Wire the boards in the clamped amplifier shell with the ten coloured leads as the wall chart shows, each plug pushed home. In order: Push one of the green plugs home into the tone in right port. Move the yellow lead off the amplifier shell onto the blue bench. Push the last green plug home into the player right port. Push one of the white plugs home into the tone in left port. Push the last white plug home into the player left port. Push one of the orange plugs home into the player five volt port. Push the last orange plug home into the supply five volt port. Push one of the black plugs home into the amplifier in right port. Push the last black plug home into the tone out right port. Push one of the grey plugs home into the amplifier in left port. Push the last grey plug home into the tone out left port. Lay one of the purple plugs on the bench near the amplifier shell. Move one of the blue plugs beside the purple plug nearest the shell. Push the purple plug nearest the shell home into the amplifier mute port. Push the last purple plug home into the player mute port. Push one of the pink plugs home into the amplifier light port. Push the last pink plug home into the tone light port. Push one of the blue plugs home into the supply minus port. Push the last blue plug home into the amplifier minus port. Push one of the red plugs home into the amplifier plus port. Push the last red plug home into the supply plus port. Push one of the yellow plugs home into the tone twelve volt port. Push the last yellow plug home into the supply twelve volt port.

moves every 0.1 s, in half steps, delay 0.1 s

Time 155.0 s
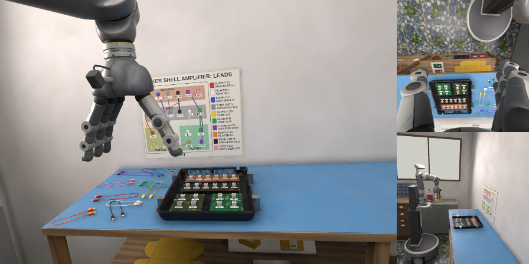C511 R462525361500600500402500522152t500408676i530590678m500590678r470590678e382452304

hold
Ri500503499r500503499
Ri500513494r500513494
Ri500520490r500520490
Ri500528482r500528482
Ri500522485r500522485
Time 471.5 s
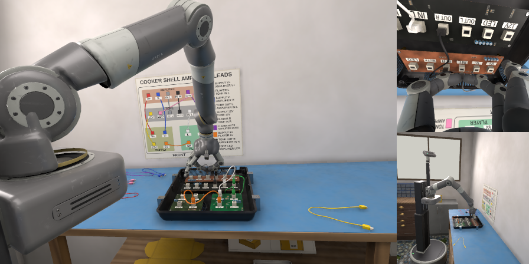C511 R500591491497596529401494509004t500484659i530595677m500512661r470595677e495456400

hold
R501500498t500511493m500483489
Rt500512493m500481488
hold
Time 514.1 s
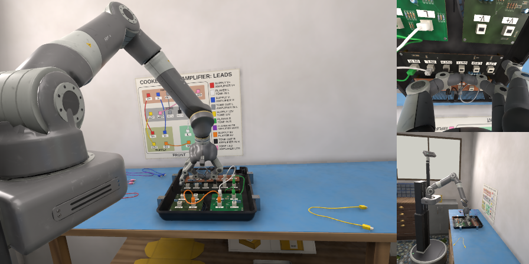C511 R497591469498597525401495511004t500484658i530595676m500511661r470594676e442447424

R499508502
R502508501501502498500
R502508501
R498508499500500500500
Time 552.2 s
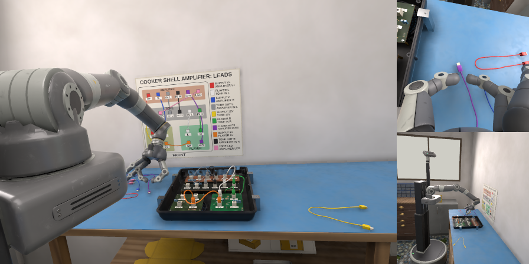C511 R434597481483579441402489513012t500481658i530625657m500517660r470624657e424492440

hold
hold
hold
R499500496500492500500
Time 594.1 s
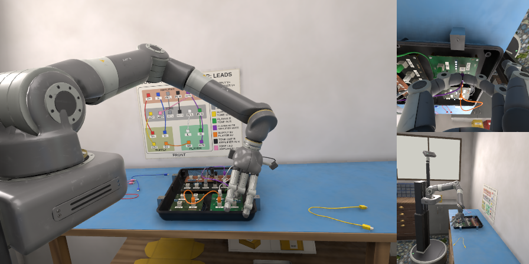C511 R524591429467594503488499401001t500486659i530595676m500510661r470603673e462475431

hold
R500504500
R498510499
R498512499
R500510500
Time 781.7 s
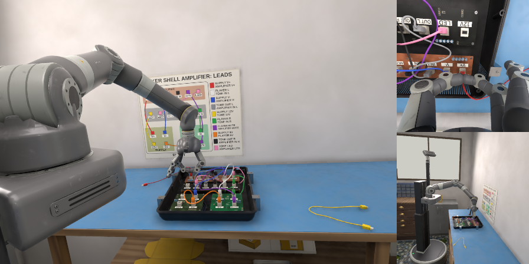C511 R480593495497600501401497513000t500490658i530598675m500507660r470597675e422472436

hold
hold
R498508499t500515490i500503499m500476483r500503499
R500498500t500506495i500513493m500488492r500514493
R500498500500500500500t500495499i500519489m500504498r500522488
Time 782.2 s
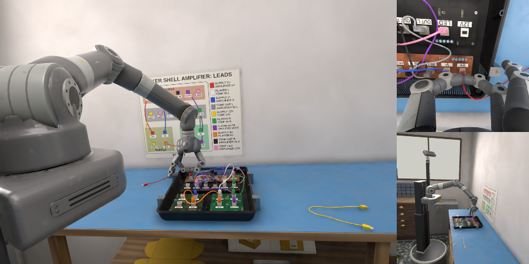C511 R480593495497600501401497513000t500490658i530595676m500507660r470595676e422472436

R500500500t500491500i500522486m500509500r500521487
R500496500t500491500i500520486m500511500r500515489
R501490498499500497500
R502480494498500489500t500497500m500503501r500505496
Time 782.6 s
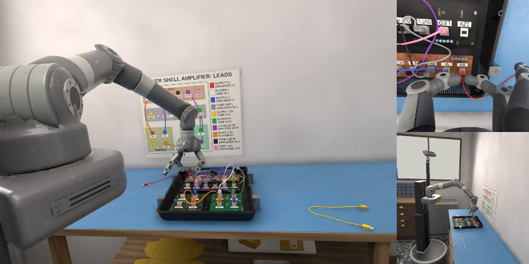C511 R480592496497600501401497513008t500483658i530618662m500514659r470618663e422472436

R505472491497500478500r500505496
R504462489495500466500
R505454487494500456500t500501500m500499500r500503497
R504448489493500447500r500503497
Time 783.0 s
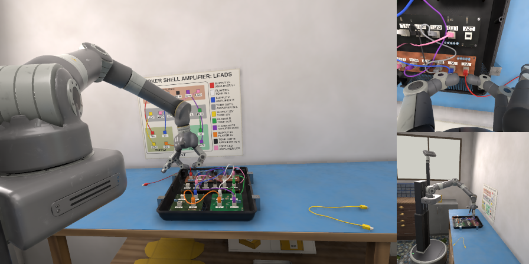C511 R481588494509600499401509513014t500480658i530624657m500518660r470622660e411470434

R503442492491500440500
R499440497491502446500r500504496
R492440499493504459500
R484452503492512480500
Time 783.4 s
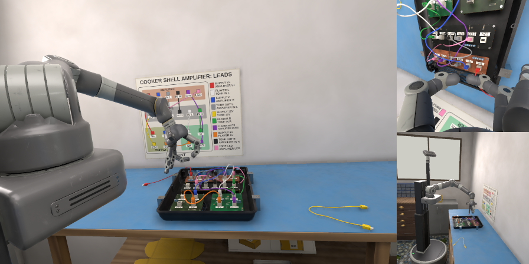C511 R483574492550587493414550512012t500481657i530624657m500517660r470622660e386479428

R472468507493522502500r500503497
R460486511495532520500
R449500512494540534500
R440506515496548543500
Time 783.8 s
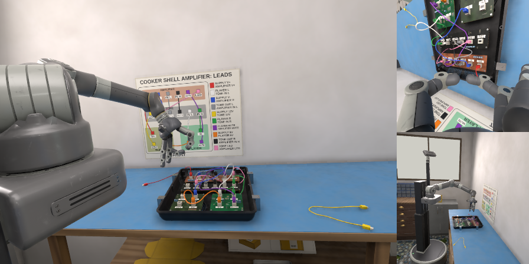C511 R476566493549585482417552522012t500481658i530624657m500517660r470621660e387479428

R433510517496552547500r500503497
R431512516495552549500
R431510514497554552500
R431510514498556554500r500503497
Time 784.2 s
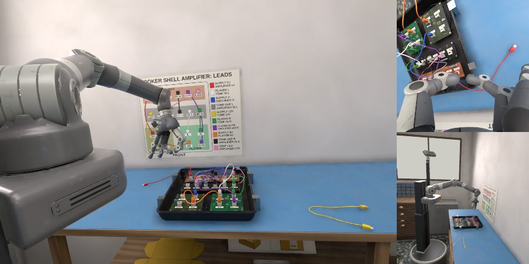C511 R460569496510594468419526552012t500481658i530624657m500517660r470620661e409474435

R431510514498556554500
R432514512497554552500r500503497
R435522511498550548500r500503497
R444534508501542540500r500503497
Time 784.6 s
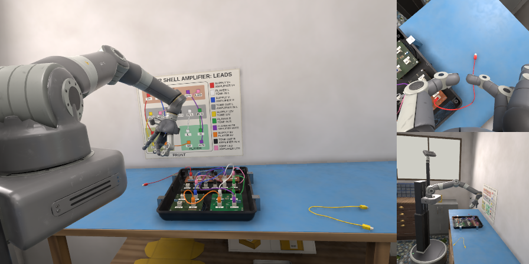C511 R444571499462588472442500581012t500481658i530624657m500517660r470618662e428473437

R458546506499534532500r500503497
R471560505499522521500
R480572502500512513500
R489570500502506507500
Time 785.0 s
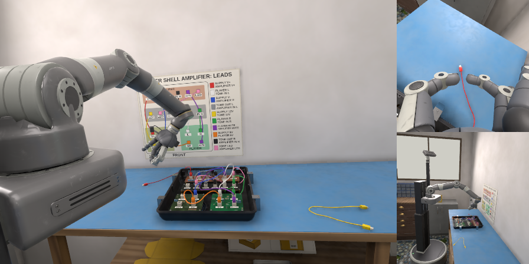C511 R434579500439577484463491593012t500481658i530624657m500517660r470616664e434478438

R496562501r500506495
R498546499
R498534499
R499518502r500505496
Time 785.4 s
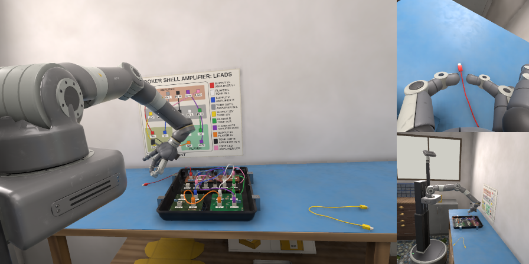C511 R432594501435574486467489594012t500481658i530624657m500517660r470617664e436487439

R500508500r500505496
Rr500505496
Rr500504496
Rr500503497
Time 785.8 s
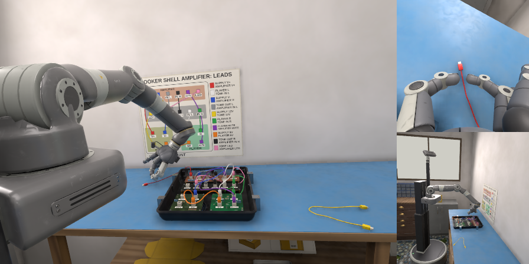C511 R432597501435575486467489594012t500481658i530624657m500517660r470621660e437490439

hold
hold
R494502498501498498500
R489508496501494496500
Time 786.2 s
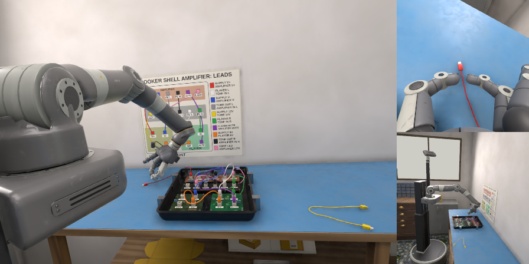C511 R432597501435575486467488594012t500481658i530624657m500517660r470624657e436489439

R481514493501490492500
R477518492502486488500
R476520489504486489500
R478522490503488492500
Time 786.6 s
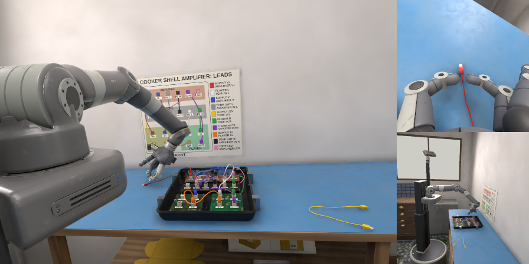C511 R428600499440578483460489591012t500481658i530624657m500517660r470625657e431490440

R486518493502492494500
R494514498
R496508499
R499504497
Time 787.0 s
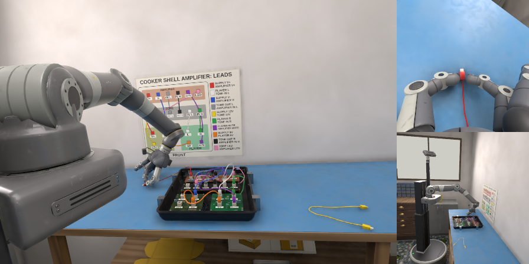C511 R425604498445581481454490588012t500481658i530624657m500517660r470625657e426491440

R498502499
hold
R500500500
hold
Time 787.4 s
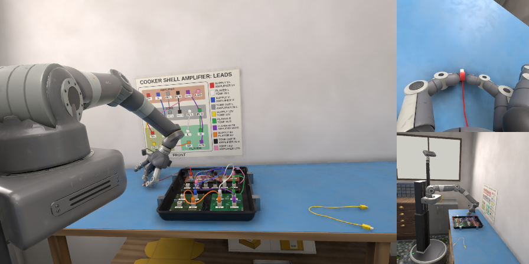C511 R425605498445581481454490588012t500481658i530624657m500517660r470625657e426491440

hold
R500500500t500499501
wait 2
Rt500504500m500496500
Rt500505500m500495500
Rm500495500
Rt500501500m500495500
Rt500500499i500499501m500497498r500499501
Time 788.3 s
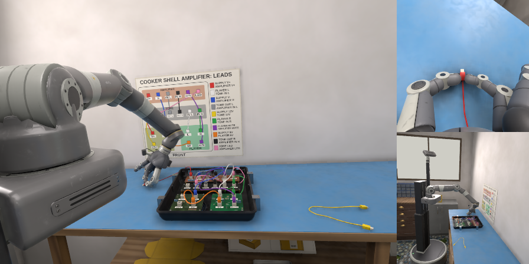C511 R425605498445581481454490588006t500484658i530624657m500514661r470625657e426491440

Rt500502498i500495504m500495497r500495505
Ri500493506r500493506
Rt500504498i500493506m500496498r500493506
R500500500i500492506
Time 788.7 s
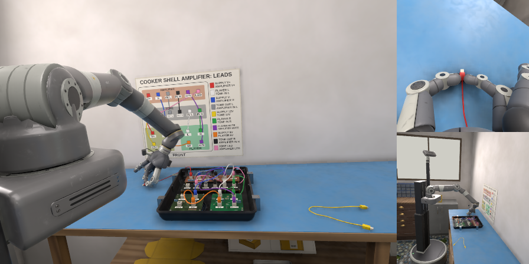C511 R425605498445581481454489588005t500484658i530620661m500512660r470621660e426491440

R500498500i500495504m500495498r500494504
R500492500t500504498i500496503r500494505
R500478500i500495504m500494497r500493505
R500468500t500505497m500493496r500492506
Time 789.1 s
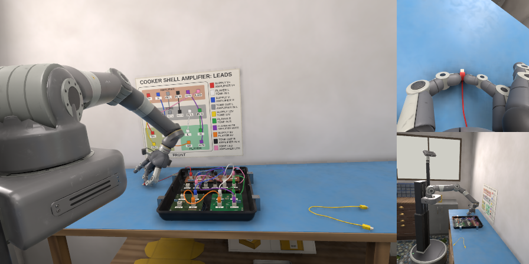C511 R425604498445581481454489588005t500484658i530614666m500512660r470616664e425490440

R500470500t500505498i500495503m500493497
R500478500t500503499i500498501m500496498r500493504
R500488500r500496503
Ri500498501r500497502
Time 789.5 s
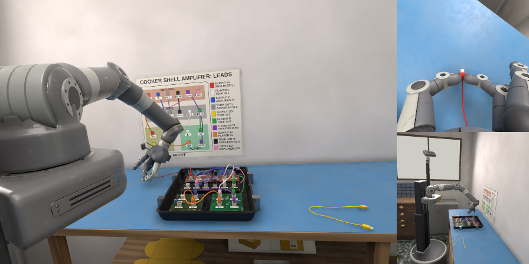C511 R425598498445581481454489588005t500484658i530608670m500512660r470607670e425486439

Rt500503498i500497502r500498501
Rr500501499
Ri500497501r500501499
Ri500499500r500499500
Re496502501
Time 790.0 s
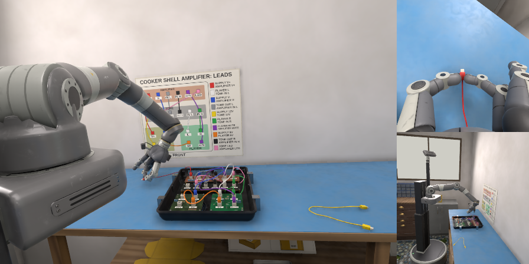C511 R425598498445581481454490588005t500484658i530606671m500512660r470606671e425485439

Ri500498501r500497501e497500503
Re501496503
R500502500e506494502
Re506494502
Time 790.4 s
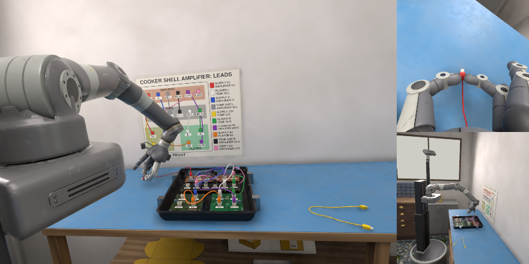C511 R424597498445581481454490588005t500484658i530604672m500512660r470603672e425485440

Re506492502
Re506494502
Re506492502
Re508494501
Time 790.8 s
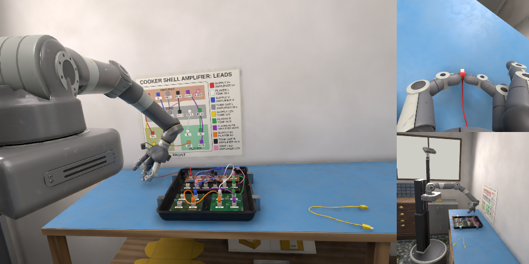C511 R424598498445581480454490588005t500484658i530603672m500512660r470603672e426484440

Re506496500
Re503496499
R500498500e504494499
Re504494499
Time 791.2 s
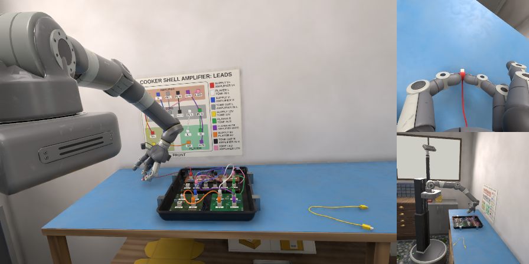C511 R424598498445581480454490588005t500484658i530603672m500512660r470603672e428483440

Re503496499
hold
hold
hold
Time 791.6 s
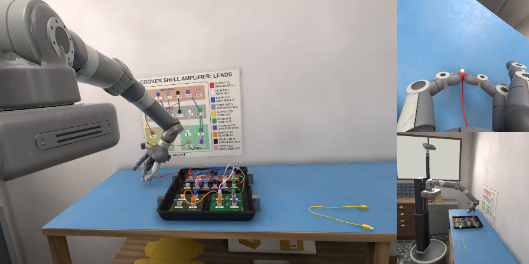C511 R424598498445581481454490588005t500484658i530603672m500512660r470603672e428482440

hold
hold
R504492495505500504500
R508484490510502508500t500504497i500498501m500493496r500498501
R514474486517506512500t500505497i500496502m500491496r500496503
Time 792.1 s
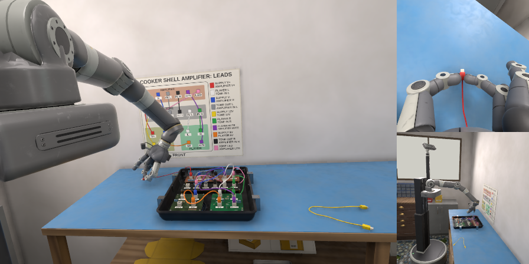C511 R425597498444581482454488588005t500484658i530603672m500512660r470603672e428481440

R516466480524506515500t500507496i500495503m500490494r500494503
R523460472535508516500i500495502m500488493r500494503
R525456464541510516500t500509494i500496502m500485491
R528456461544510509500t500510494i500497501m500484491r500497501
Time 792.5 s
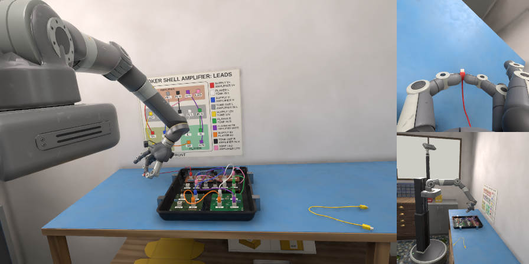C511 R428590494435576500461466586005t500485658i530598675m500512660r470598675e429467440

R529456459548510502500t500511493m500483490
R530458457551508493500e501436485
R530460456553506483500e488446485
R531464454550502473500e482452485
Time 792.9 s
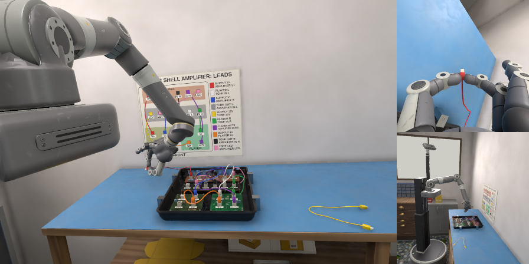C511 R435580486435569533468436570004t500485658i530595676m500512660r470595676e431451437

R534468452545498463500e469458487
R535474449537494454500e451468487
R537480449531490447500e436480488
R537488449524486445500
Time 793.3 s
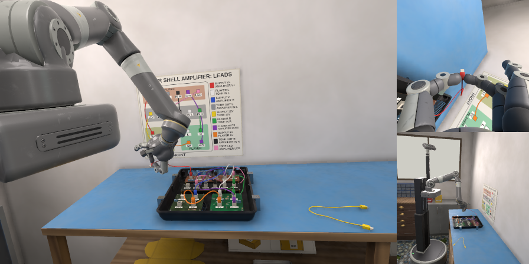C511 R443573475454568557448427545004t500485658i530595676m500512660r470595676e424441434

R539492448515484444500
R541496449510484448500
R541498449505482451500e435522492
R543502449498478457500e442532497
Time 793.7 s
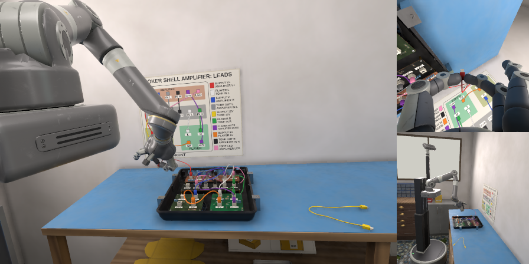C511 R453570464476574562418450528004t500485658i530595676m500512660r470595676e410441432

R541508449491474465500
R543512451487472470500
R544516452487472472500
R539524454488476475500e476554507
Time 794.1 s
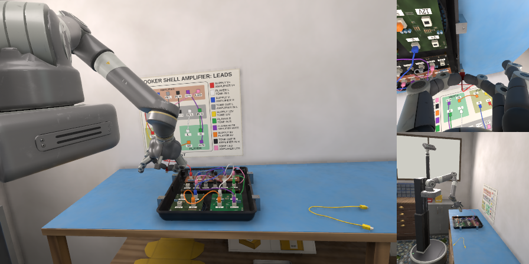C511 R462572452487582555403477511004t500485658i530595676m500512660r470595676e401448432

R533534461491480478500e480564508
R528544469497488478500
R519552475503494480500
R511554481506500483500
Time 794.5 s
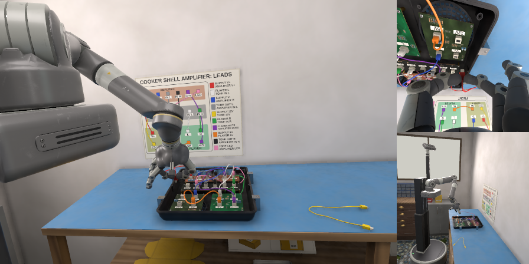C511 R470579443495587549400496497004t500485658i530595676m500512660r470595676e397461433

R506550489508504488500
R502540494507504492500e494542500
R501528498
R498516499t500510494i500499501m500486492r500499501
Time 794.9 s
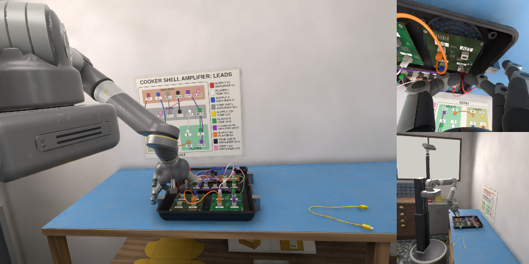C511 R472590441504585553400506498004t500485658i530595676m500512660r470595676e396473434

R500508500500502500500t500506496i500498501m500490495
Rt500505497m500492496
Ri500499500
hold
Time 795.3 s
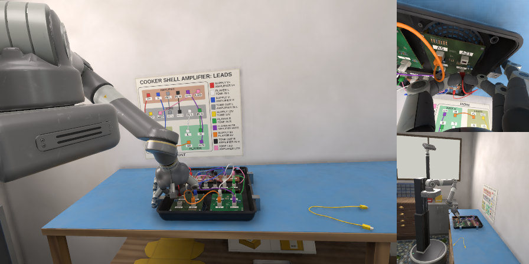C511 R472592441504585553400506499004t500485658i530594677m500512661r470594677e396474434

Ri500501500
hold
R501504498
R499510496
R499514496
R501514498
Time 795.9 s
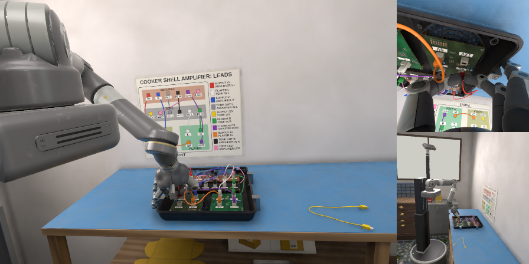C511 R472593440505585553400506499004t500485658i530594677m500512661r470594677e397475434

R501508498496498499500
R500500494487496500500
R500496489483494500500
R499494491483494500500t500506497m500490495r500501500
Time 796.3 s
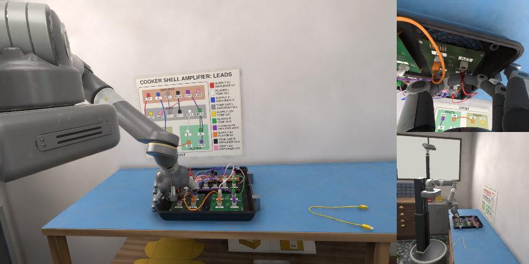C511 R472595439504587549400506497004t500485658i530594677m500512661r470594677e396476434

R500494494481494500500t500507496m500489494
R501496492481494500500t500508495m500487492e475498491
R501496492482494498500t500509495m500485491e476504489
R501496490482494498500m500486492r500499500
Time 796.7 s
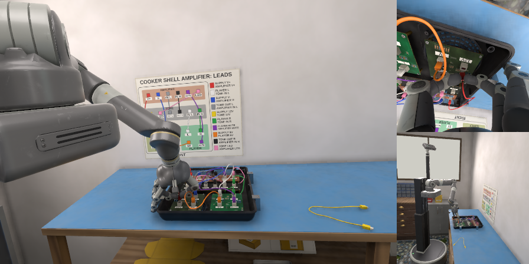C511 R472594437502593537401505491004t500485658i530594677m500512661r470595677e392475432

R501496492485496499500t500507496m500488493
Rt500506497i500499500m500491495r500499500
hold
hold
